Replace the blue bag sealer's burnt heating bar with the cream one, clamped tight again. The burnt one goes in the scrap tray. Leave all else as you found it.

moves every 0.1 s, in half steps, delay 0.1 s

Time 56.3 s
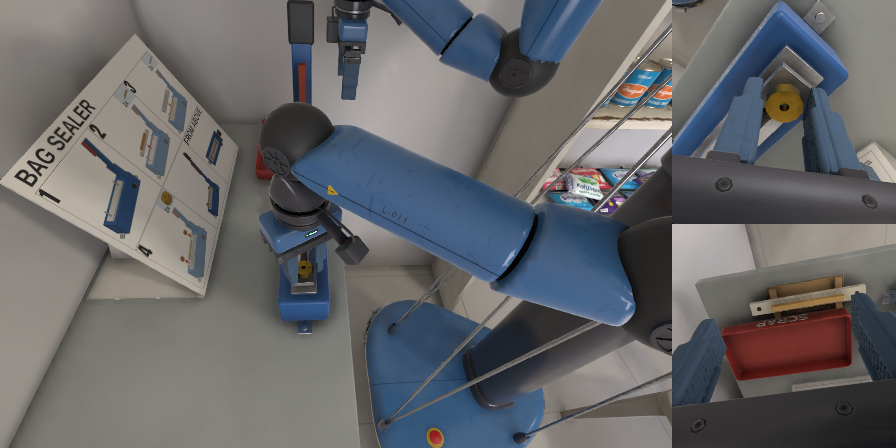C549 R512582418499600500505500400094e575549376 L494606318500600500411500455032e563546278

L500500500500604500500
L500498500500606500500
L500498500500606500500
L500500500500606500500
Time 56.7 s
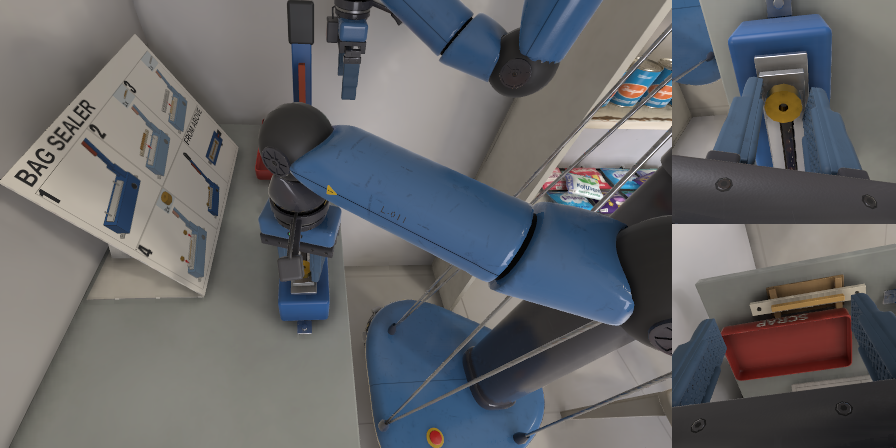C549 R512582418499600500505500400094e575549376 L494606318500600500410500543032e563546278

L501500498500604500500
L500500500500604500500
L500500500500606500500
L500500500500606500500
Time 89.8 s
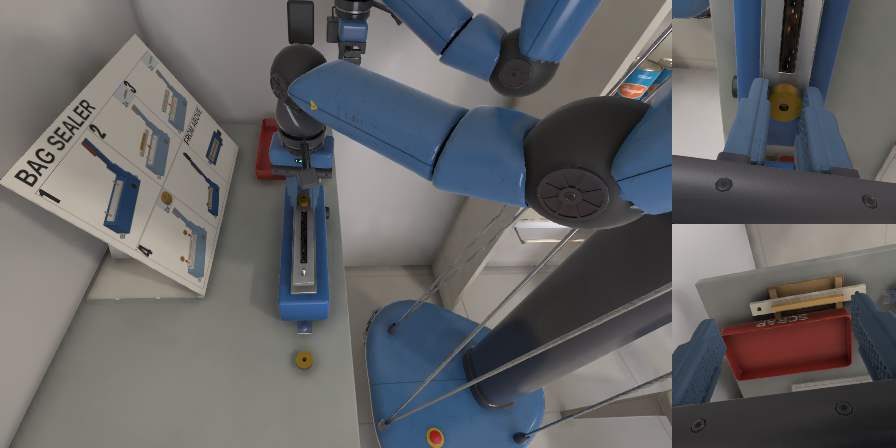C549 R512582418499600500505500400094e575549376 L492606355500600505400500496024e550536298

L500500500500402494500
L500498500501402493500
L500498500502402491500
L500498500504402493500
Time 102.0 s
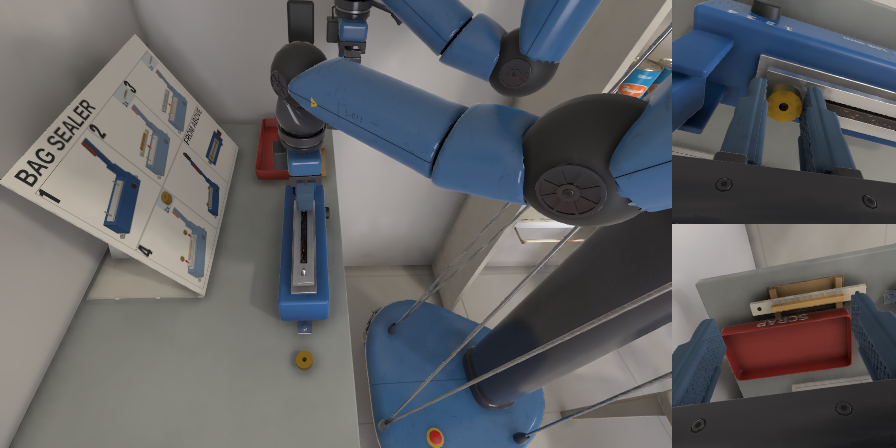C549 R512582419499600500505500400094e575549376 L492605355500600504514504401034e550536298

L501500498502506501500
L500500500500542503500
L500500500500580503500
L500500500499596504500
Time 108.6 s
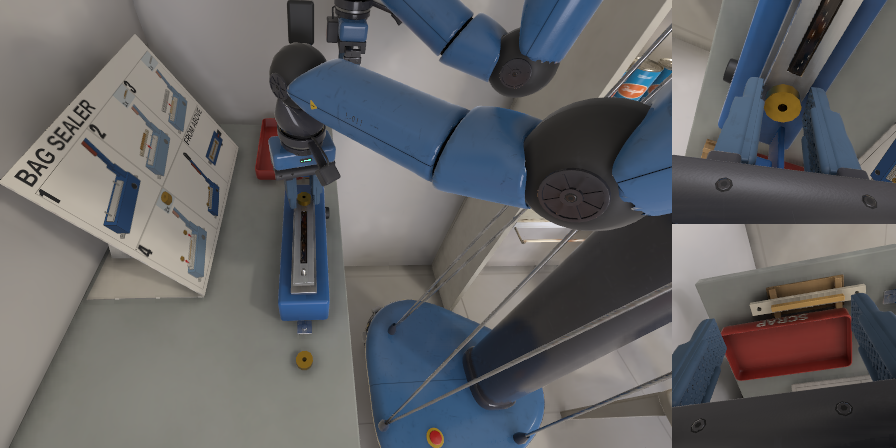C549 R512582418499600500505500400094e575549376 L492605355499600506400500491031e550536298

L500500500499598504500
L500500500500598506500
L501500498500598506500
L501498498500598506500
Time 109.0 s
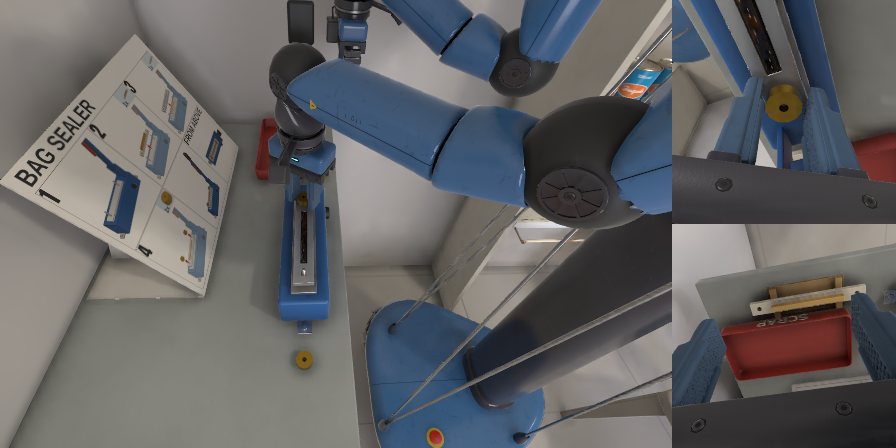C549 R512582418499600500505500400094e575549376 L492606355500600506421497562031e550536298

L500498500500598506500
L500500500499598507500
L500500500499598507500
L500500500499598504500
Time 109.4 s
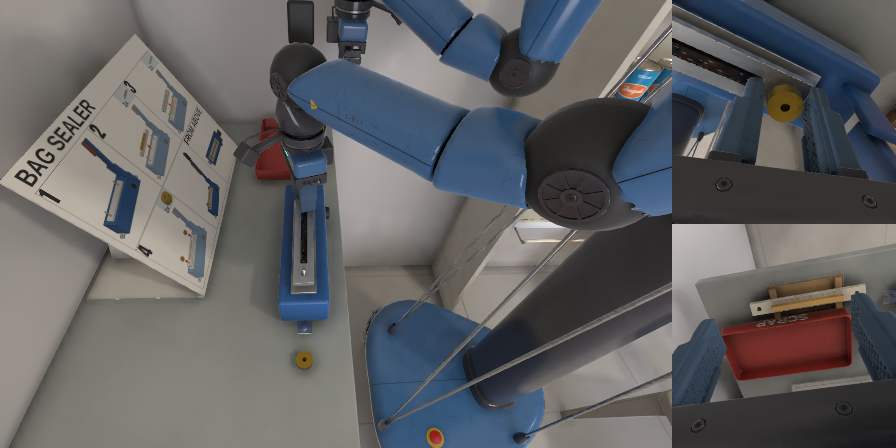C549 R512582418499600500505500400094e575549376 L492606355499600506476495597031e550536298

L500500500499598504500
L500500500500592506500
L500500500500558503500
hold
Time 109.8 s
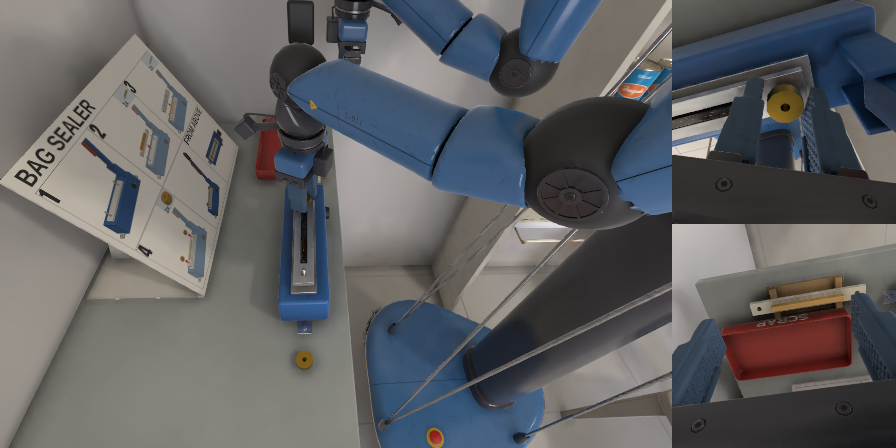C549 R512582418499600500505500400094e575549376 L492606355500600505546495589031e550536298

L500498500
L502498501500500500468
hold
L501500498
hold
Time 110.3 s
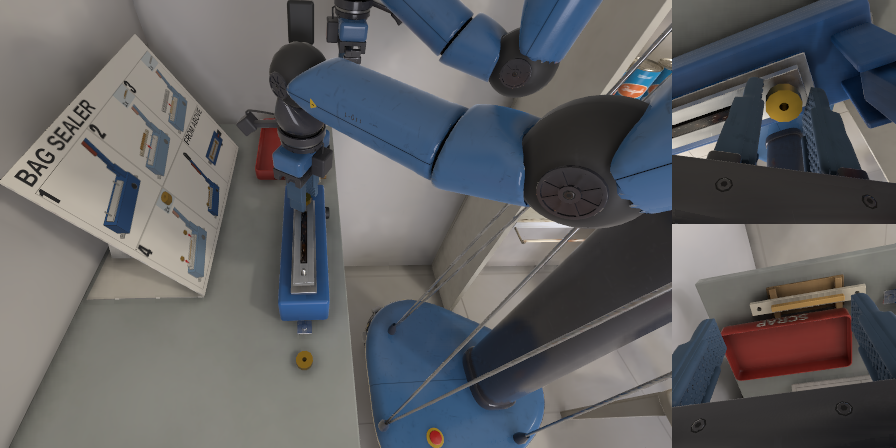C549 R512582418499600500505500400094e575549376 L492606355500600505547495588031e550536298

hold
hold
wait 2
L500500500500458497500
L500500500501416496500
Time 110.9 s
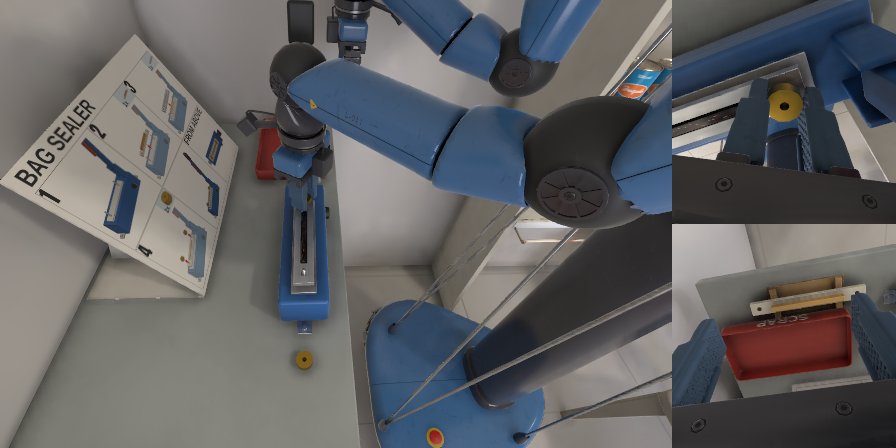C549 R512582419499600500505500400094e575549376 L492606355500600505543495590025e550536298

L500500500501402496500
L500500500502402494500
L500500500502402494500
L498500499502402494500
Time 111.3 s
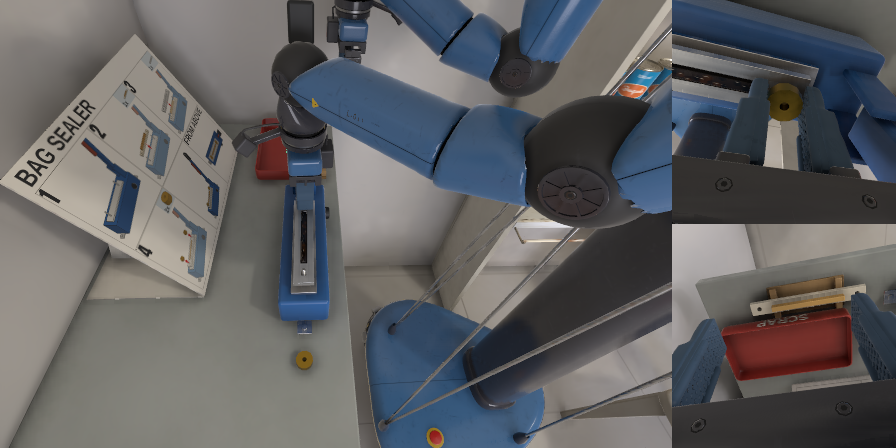C549 R512582419499600500505500400094e575549376 L492606355499600505480495598025e550536298

L498500499502402494500
L498500499501402496500
L500500497500402494500
L500500497500402494500
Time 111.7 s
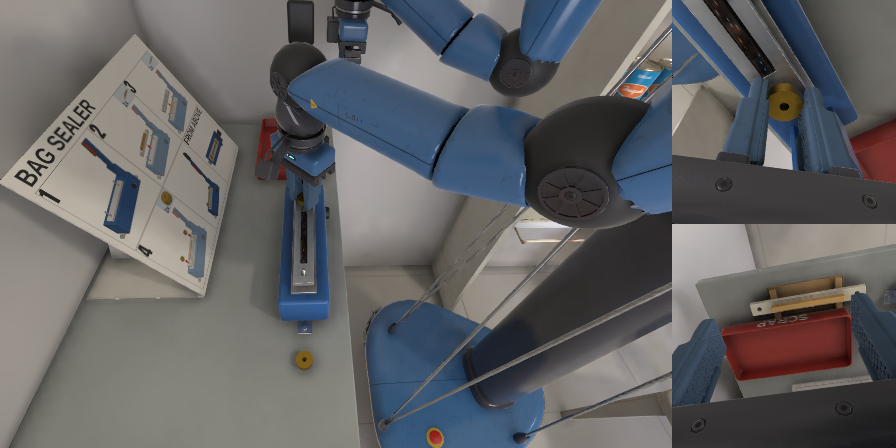C549 R512582419499600500505500400094e575549376 L492606355500600505418496558024e550536298

L500500497500400494500
L501498498500402494500
L501498498501402493500
L501498498501402493500
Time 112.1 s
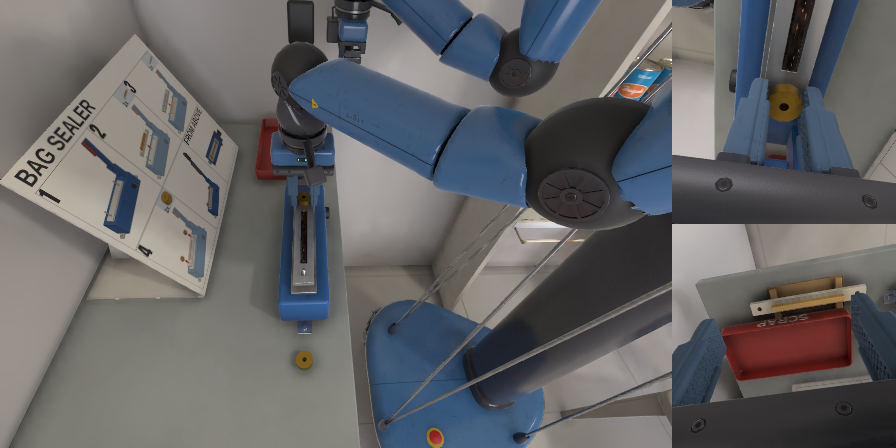C549 R512582419499600500505500400094e575549376 L492606355499600505401500486024e550536298

L501498498501402493500
L501498498501402493500
L501498498502402491500
L501500498501402493500
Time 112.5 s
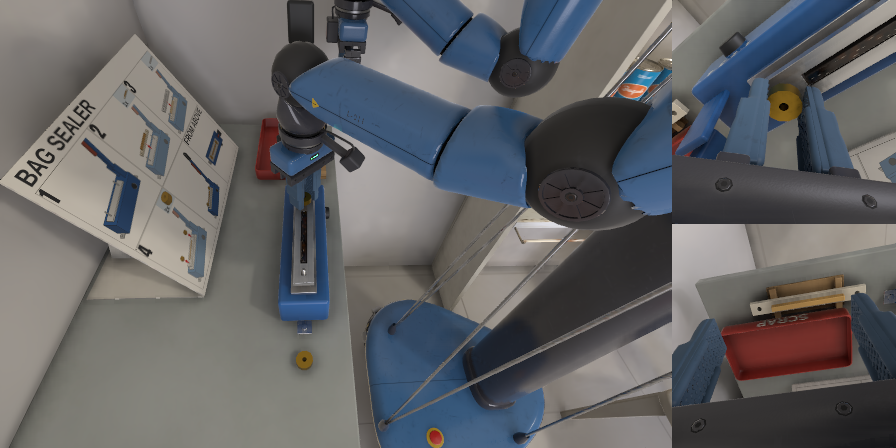C549 R512582419499600500505500400094e575549376 L492605355499600505437503422024e550536298

L501500498500402494500
L501500498500408494500
L500500500500442497500
hold
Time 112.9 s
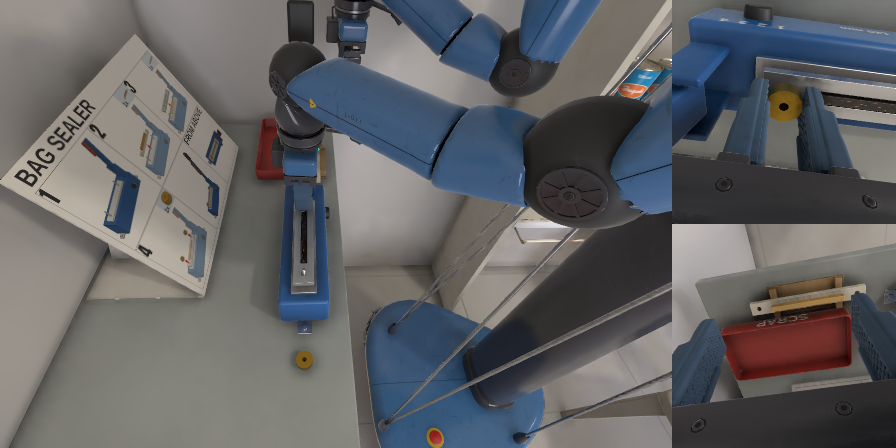C549 R512582419499600500505500400094e575549376 L492605355500600505511505401024e550536298

hold
hold
L501498498
L501496498
L501494498
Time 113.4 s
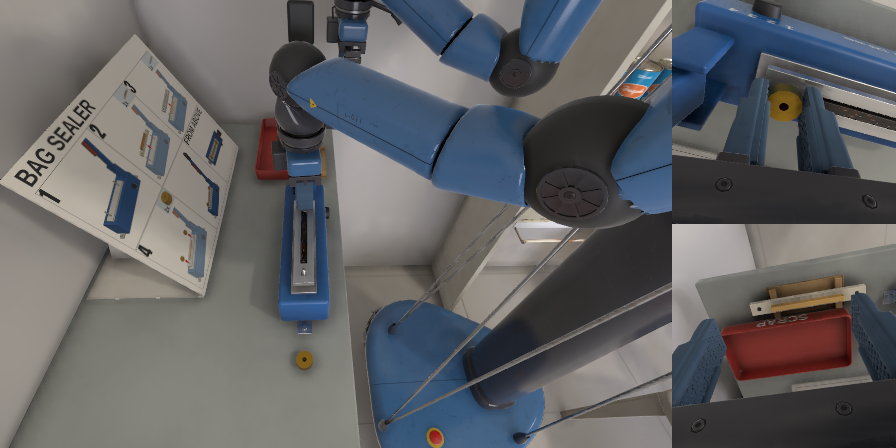C549 R512582418499600500505500400094e575549376 L492605355500600505514505401024e550536298

L501492498
L500492500
L500494500
L500492500
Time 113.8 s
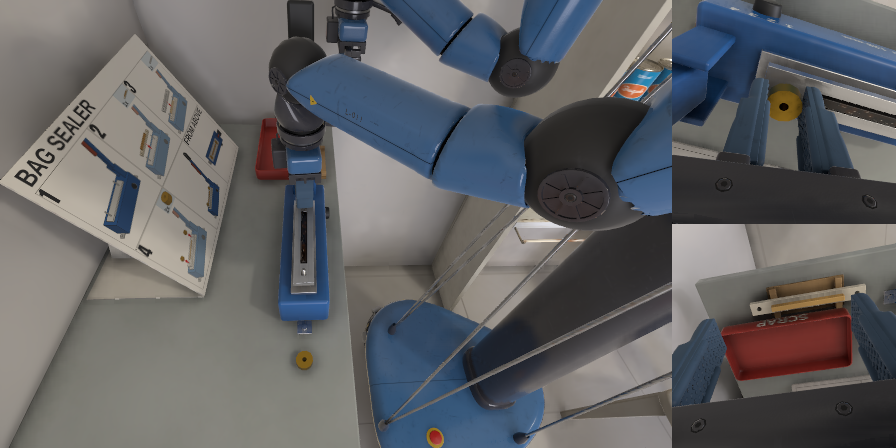C549 R512582418499600500505500400094e575549376 L492604355500600505514505401024e550536298

L501492498
L501494498
hold
hold
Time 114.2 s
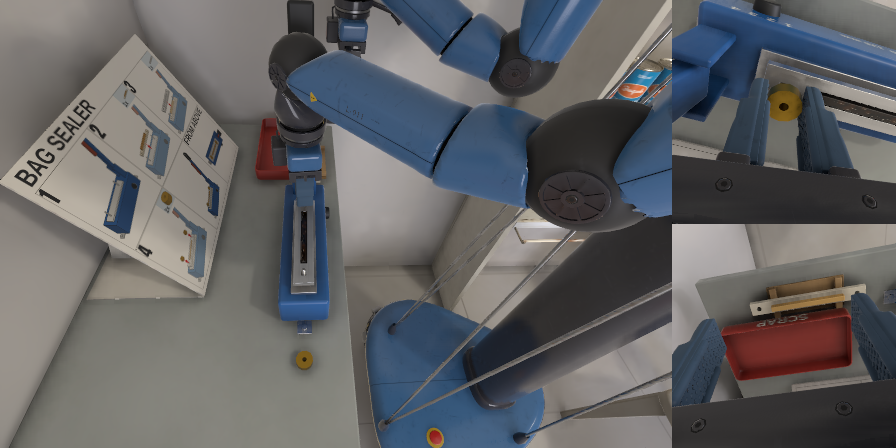C549 R512582418499600500505500400094e575549376 L492603355500600505514505401024e550536297

L498482490
L495468472500502500500
L488474440500506500500
L484488411497510500500
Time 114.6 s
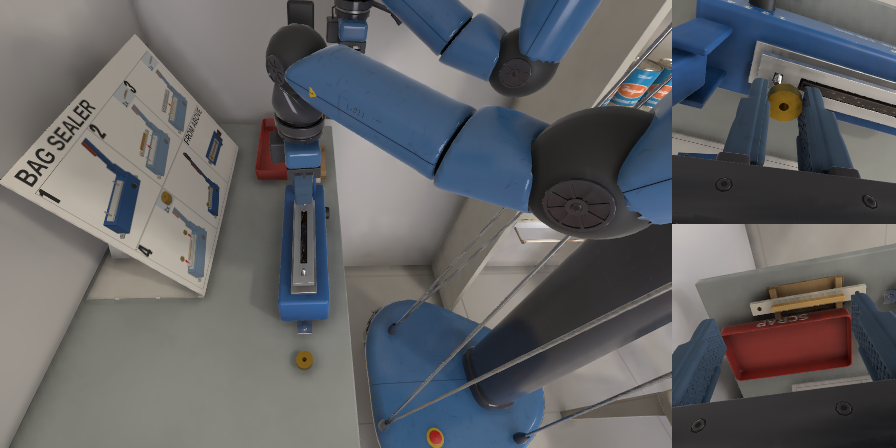C549 R512582419499600500505500400094e575549376 L492599352500600505513505401024e551537296

L482496397497510500500
L481498395497510500500
L482500397497512500500
L481502398497512500500
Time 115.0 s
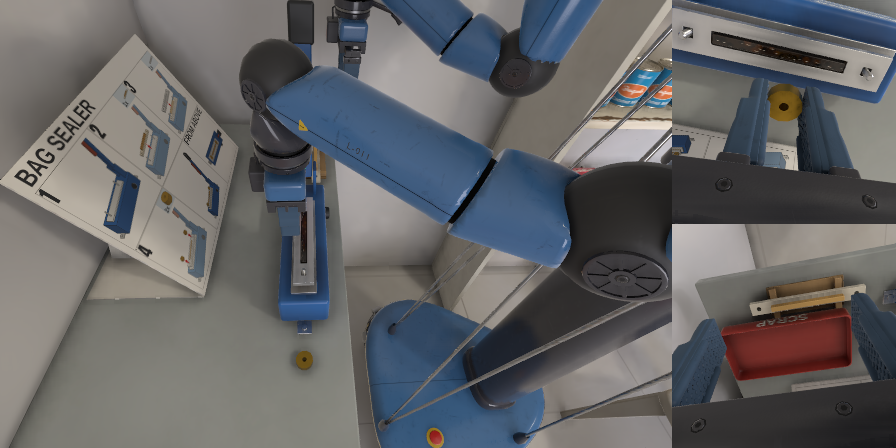C549 R512582418499600500505500400094e575549376 L487597331500600504505504400024e554542285

L483512399497512500500
L481522401496512502500
L482538406494512500500
L485554415496512499500
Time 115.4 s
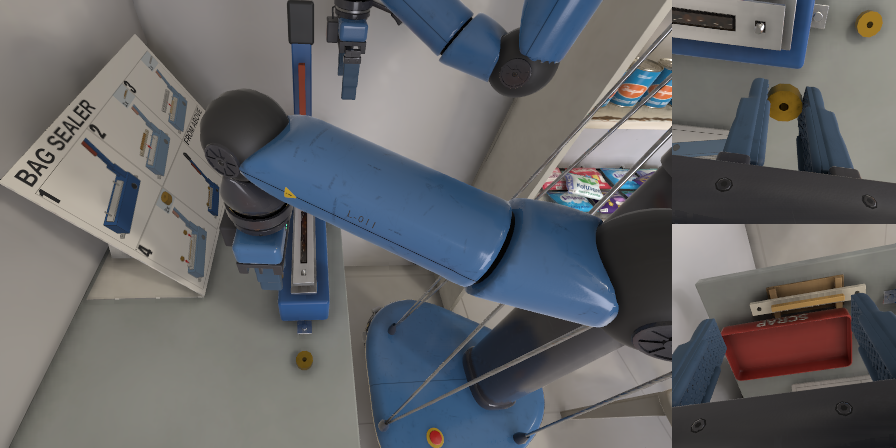C549 R512582419499600500505500400094e575549376 L482601306500600502495502400024e557544275

L487572432497510500500
L491584448499508502500
L494584469499506502500
L497574485499504502500
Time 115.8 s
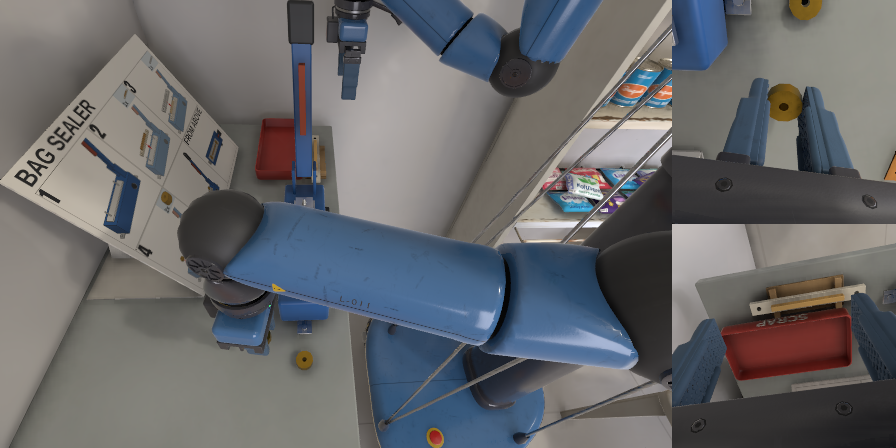C549 R512582418499600500505500400094e575549376 L480615293501600501488501401024e556544273

L498552493
L500528500
L502512501
hold
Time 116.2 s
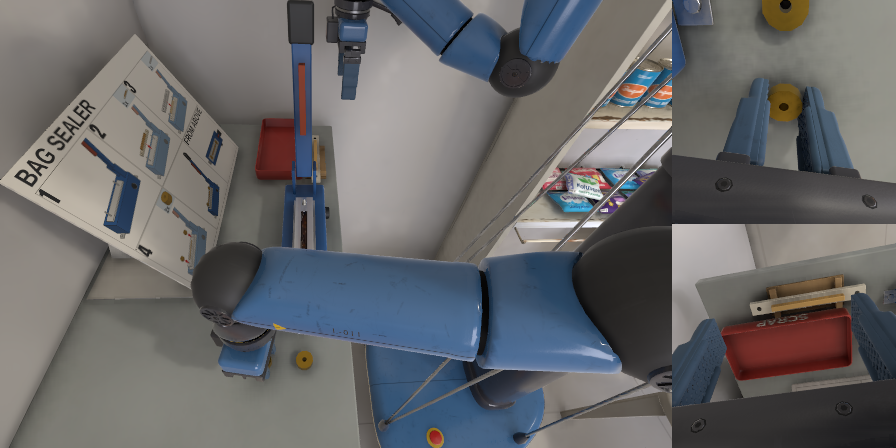C549 R512582418499600500505500400094e575549376 L480628291500600500486500401024e553543273

hold
L500500500500500500515
hold
hold
hold
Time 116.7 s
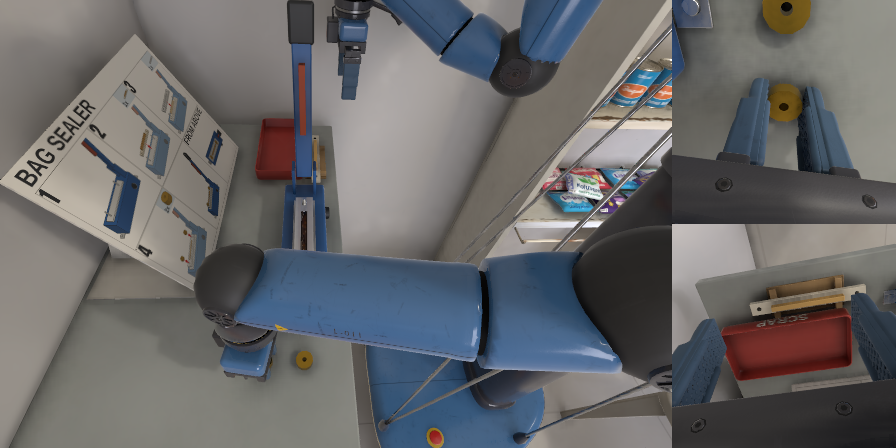C549 R512582418499600500505500400094e575549376 L480628291500600500486500401024e553543273

hold
hold
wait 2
L500470500
L502438501
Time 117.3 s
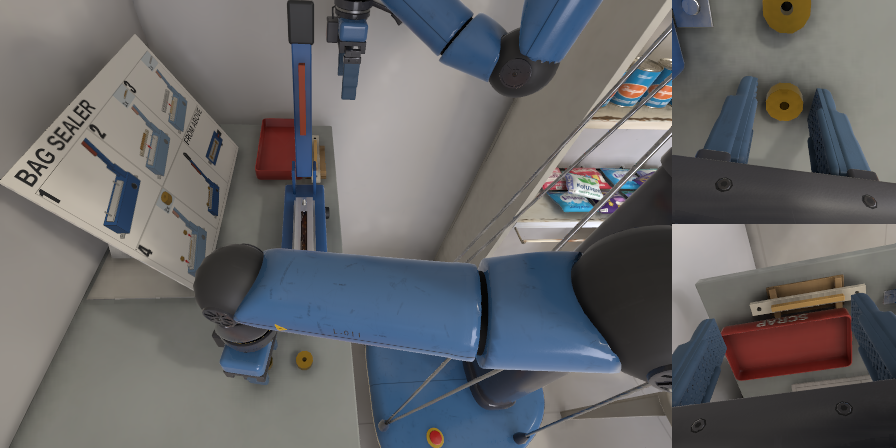C549 R512582418499600500505500400094e575549376 L480628291500600500486500401039e553543273

L504416508500508500500
L505404519500518500508
L512408542498538499500
L519422565498560499500
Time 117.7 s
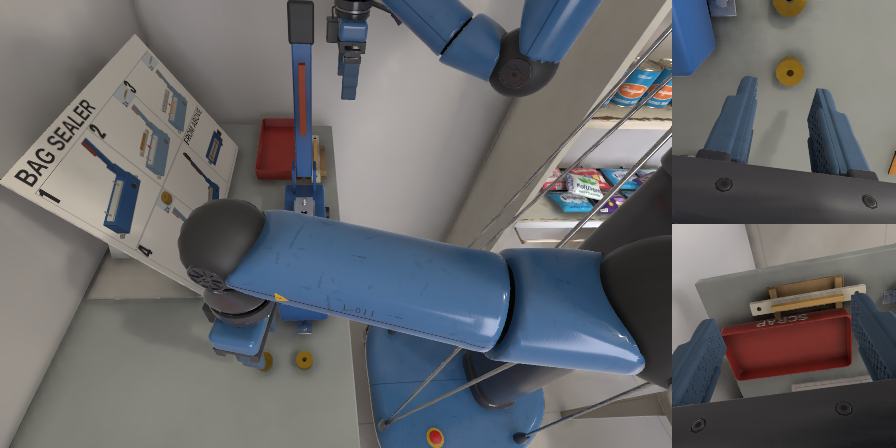C549 R512582418499600500505500400094e575549376 L480611293499600500480500402039e557545273

L523442579500572500500
L523456587500578500500
L525472589500578497500
L525486589500578497500
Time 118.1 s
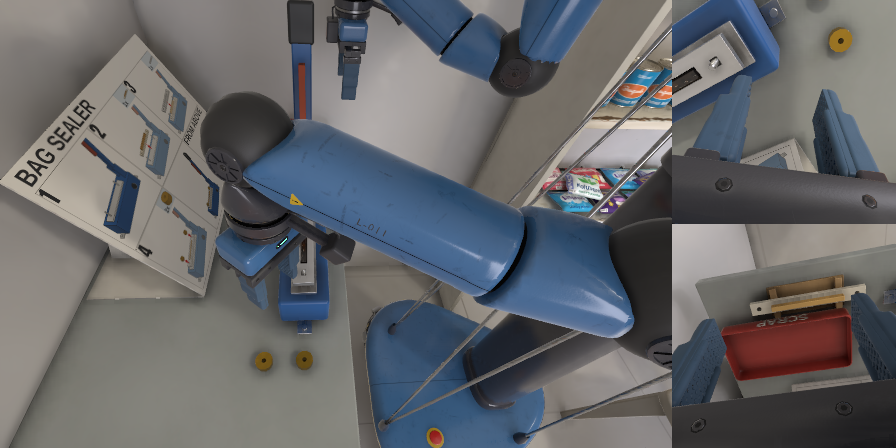C549 R512582418499600500505500400094e575549376 L486596312499600500429499430047e558544279

L525502591501578498500
L525518591502576501500
L522540576500562500500
L516554555500546500500
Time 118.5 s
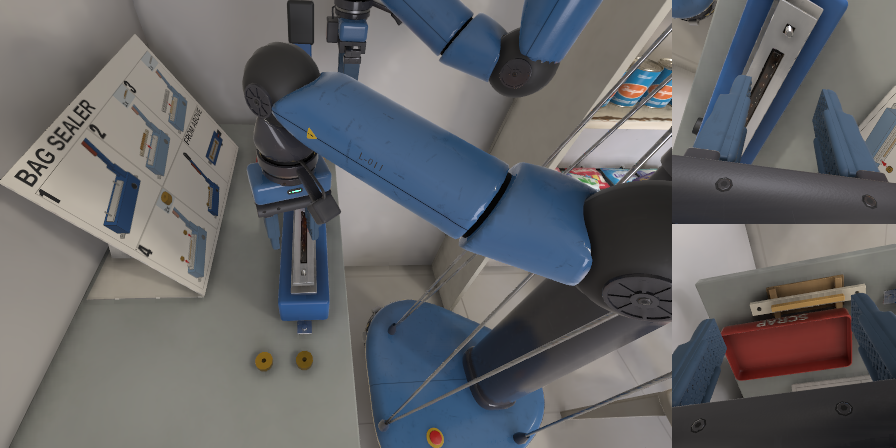C549 R512582418499600500505500400094e575549376 L491597329500600500403500475047e557543284

L510554529503524500500
L502542507503506500460
L500522497500500500460
L500506497500500500460
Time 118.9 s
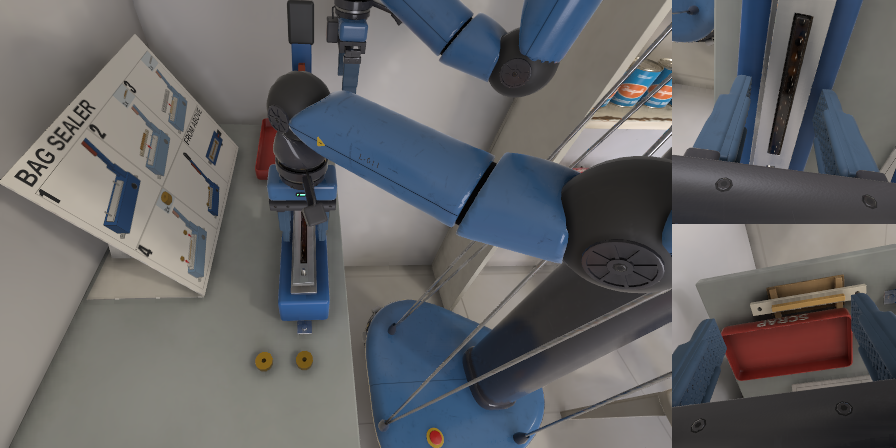C549 R512582419499600500505500400094e575549376 L493608337500600500400500496047e556542288

L500500500502500501460
L502500501502500501468
hold
L500500500
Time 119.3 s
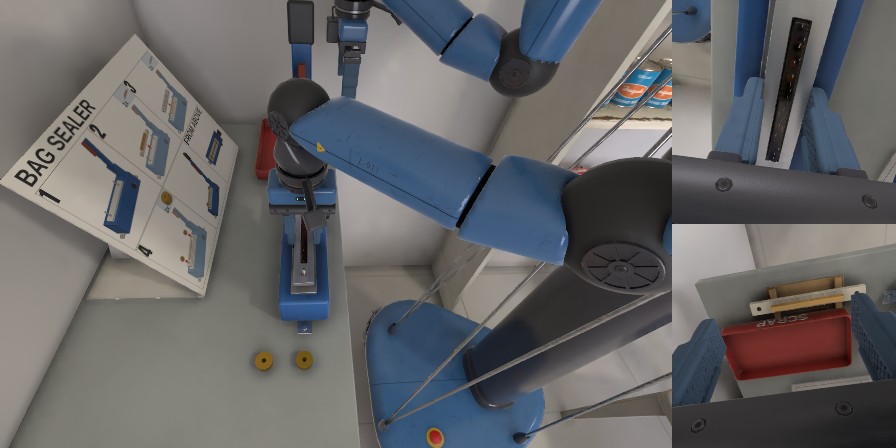C549 R512582418499600500505500400094e575549376 L493609337500600500400500496031e556542288

hold
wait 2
R507508472500486500460 L500492500
R512518442500472500460 L500484500
R518522419500462500460 L501478498
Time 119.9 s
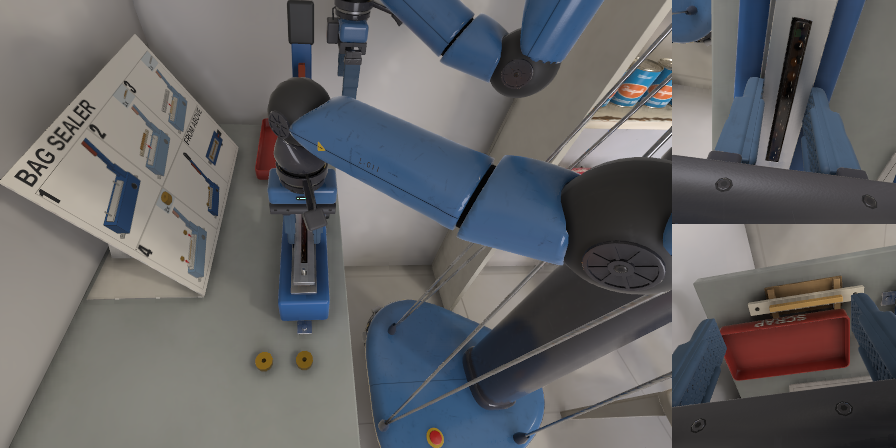C549 R513583416499600500509500400094e577549375 L493609337500600500400500496031e556542288

R520524405500456500460 L501476498
R521522397500454500469 L498472496
R518518398500452500500 L492468488
R515514398499452502500 L477470459
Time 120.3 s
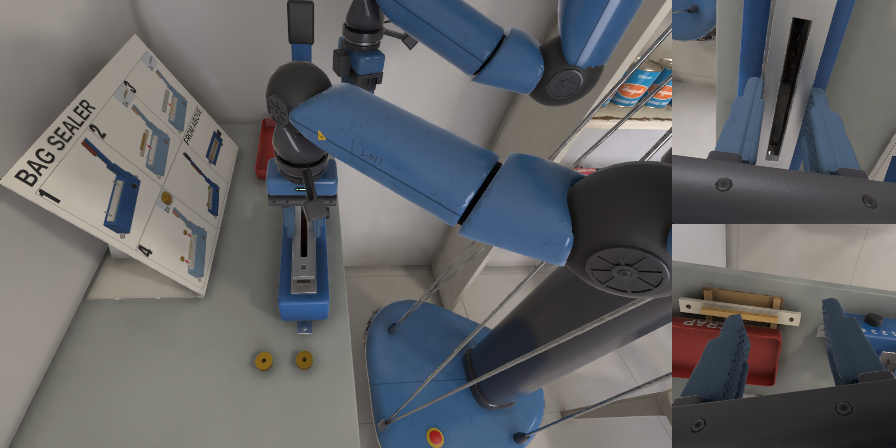C549 R516588396500600501540501408054e589548370 L493603336500600500400500496031e556542287

R512512395497452500500 L461476431
R506508393498452499500 L453482413
R501504393498452499500 L448488407
R488506396497448500500 L446492405
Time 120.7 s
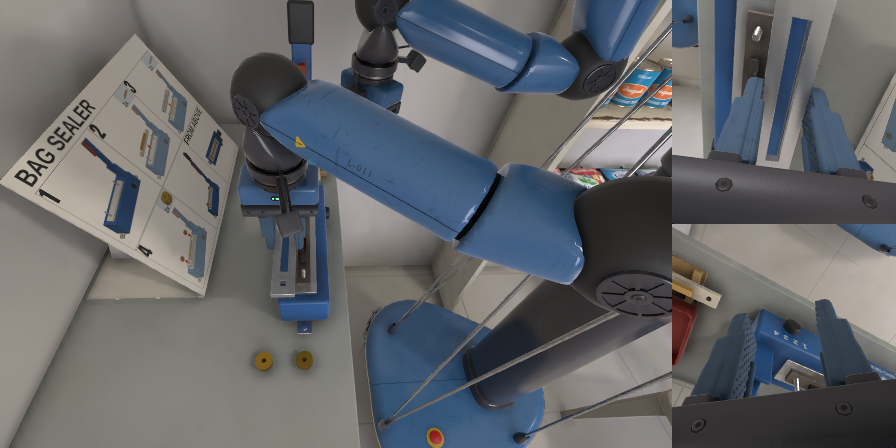C549 R519591373500600501570501429046e597547373 L485598323500600501400500496031e555542283

R473510399497446500500 L448492407
R453516406498446499500 L449492408
R436520418498446499500 L450492411
R423522430497448500500 L456494424
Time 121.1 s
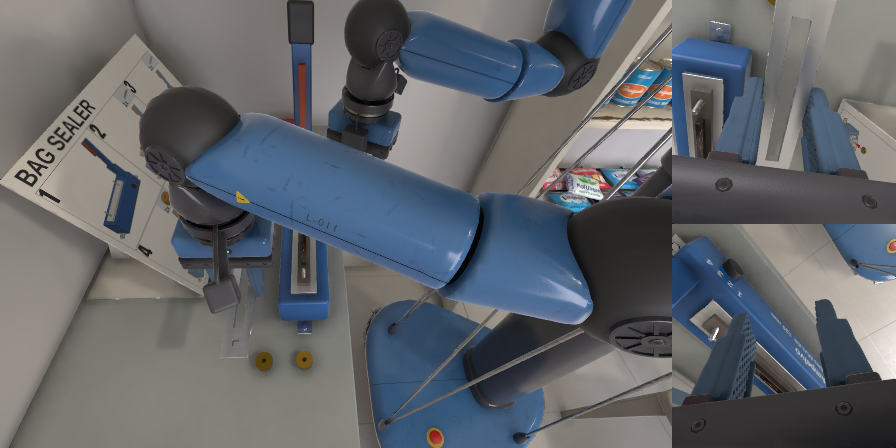C549 R511594349500600501594500467046e583549375 L472596300500600501400500496031e548541276

R418524442497452500500 L468494445
R428520458499460502500 L485496472
R446514471499472502500 L496498492
R472506487500484500500
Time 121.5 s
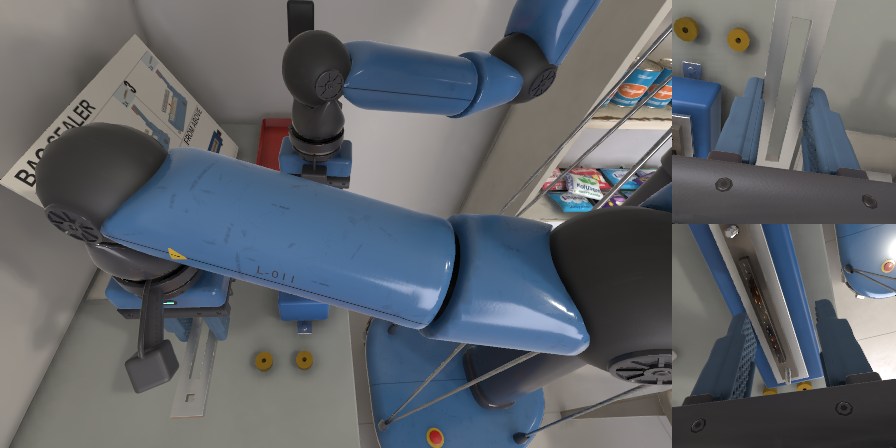C549 R495599338500600500600500500046e567548368 L466596290500600500400500496031e545540274

hold
R500498500499500502500
hold
R500502500500500500492
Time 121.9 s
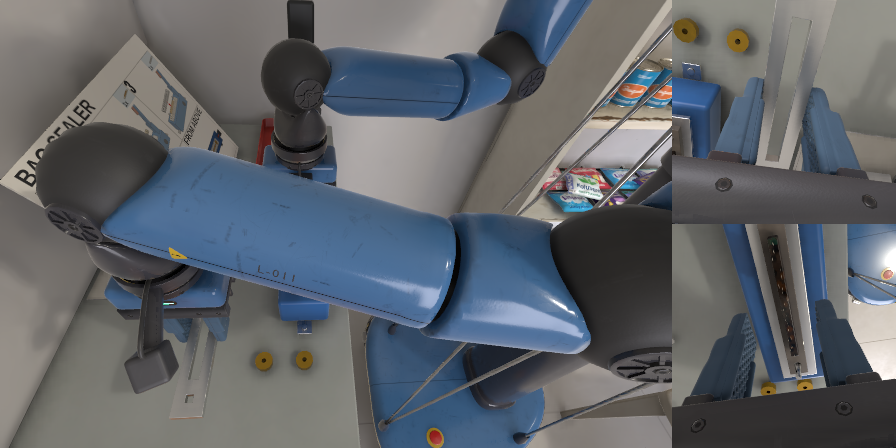C549 R493599337500600500600500504046e566548368 L466595290500600500400500496031e545540274

R500518500500500500500
R501532498
R503538500
R503538500
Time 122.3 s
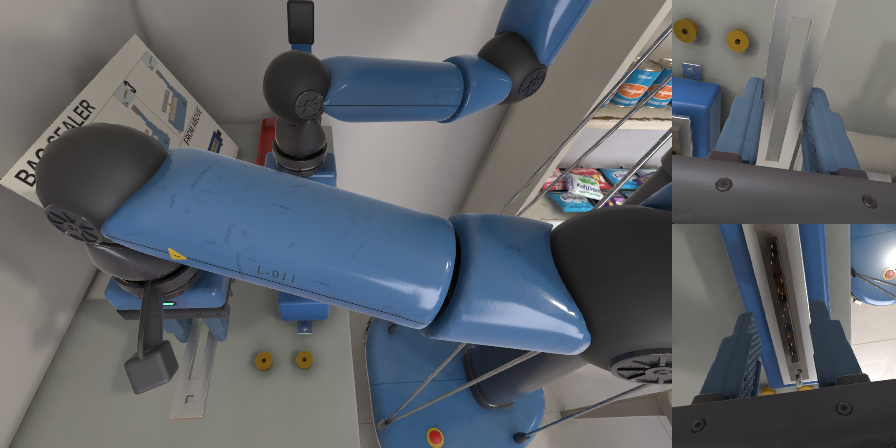C549 R493604337500600500600500504038e566548368 L466595290500600500400500496031e545540274

R503534500
R500526500
R500514500
R500504500
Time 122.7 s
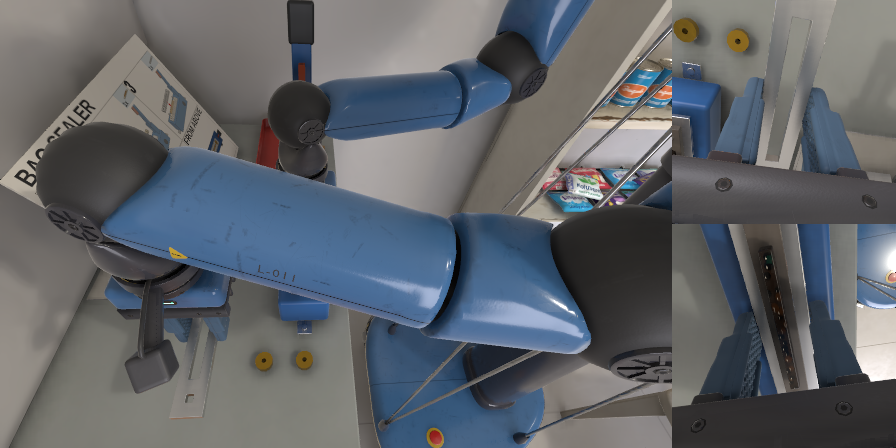C549 R493611337500600500600500504038e567548368 L466595290500600500400500496031e545540274

hold
R500500500500500500462
hold
R500498500
hold
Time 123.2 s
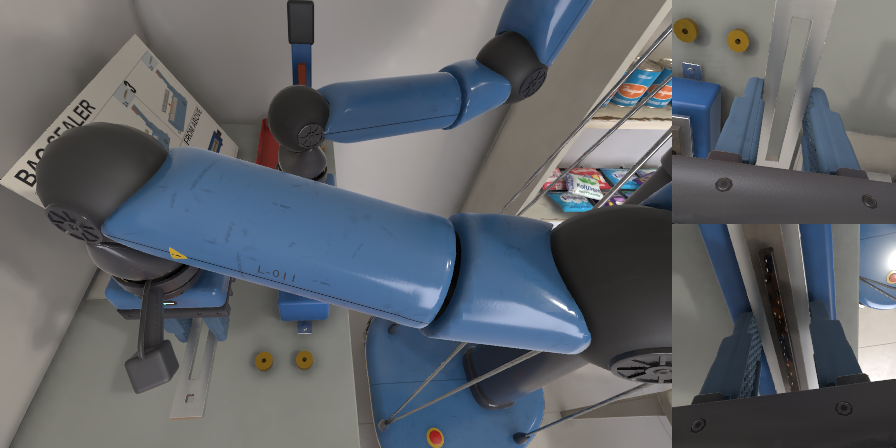C549 R493611337500600500600500504038e566548368 L466595290500600500400500496031e545540274

hold
hold
hold
hold
R500492500
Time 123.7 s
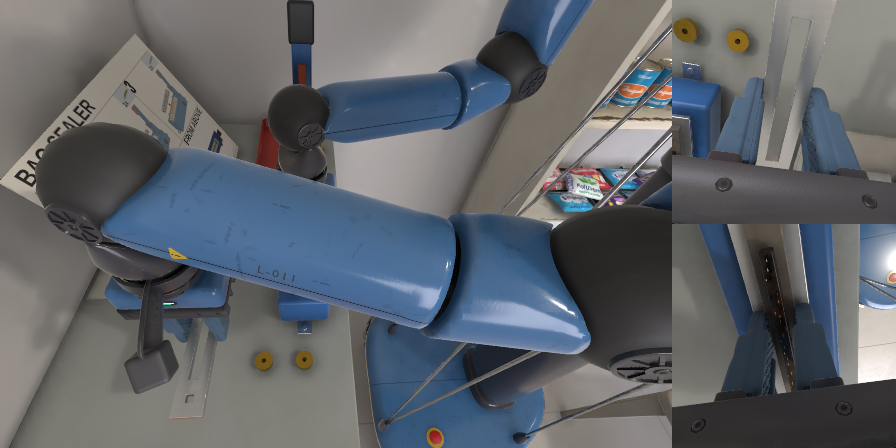C549 R493611337500600500600500504019e566548368 L466595290500600500400500496031e545540274

R500482500
R500480500
R503480500
R501480498
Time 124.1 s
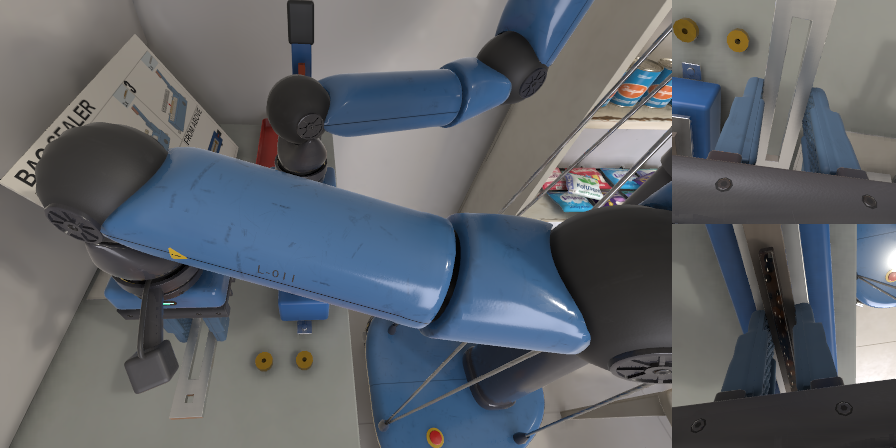C549 R493607337500600500600500504019e567548368 L466595290500600500400500496031e545540274

R500478500
R500472500
R500462500
R502436501
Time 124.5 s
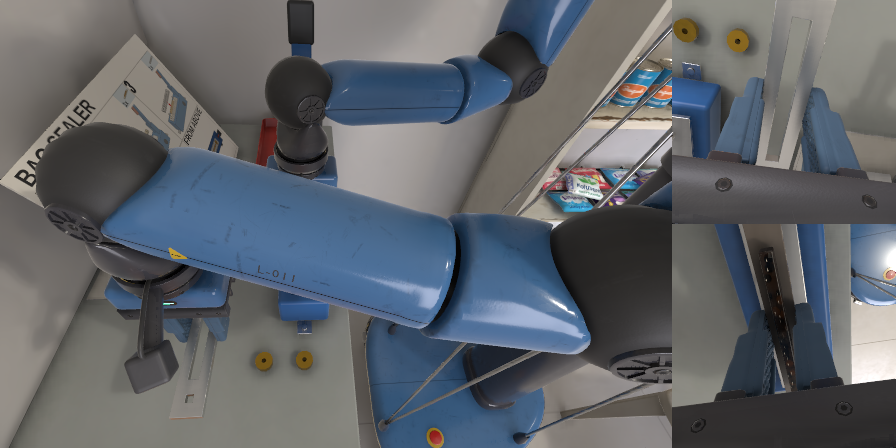C549 R493602337500600500600500504019e567548368 L466595290500600500400500496031e545540274

R509420502
R537440505
R569474511
R584508524
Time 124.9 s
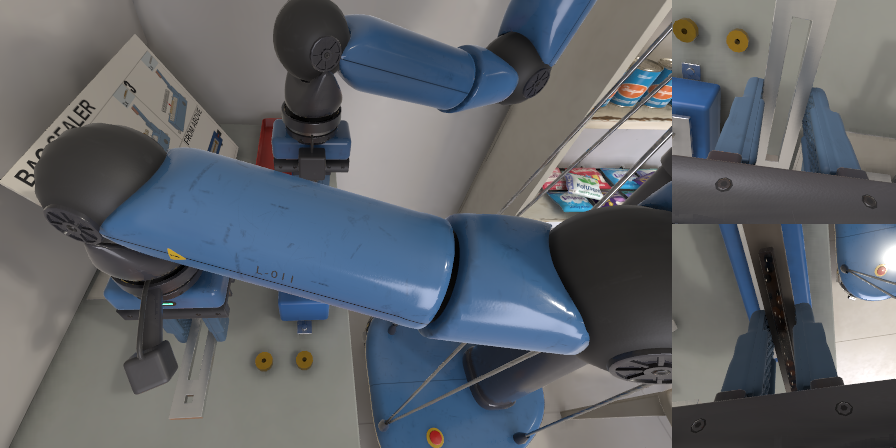C549 R501589338500600500600500504019e572549370 L466596290500600500400500496031e545540274

R585530535
R573536556
R558530574
R536520588
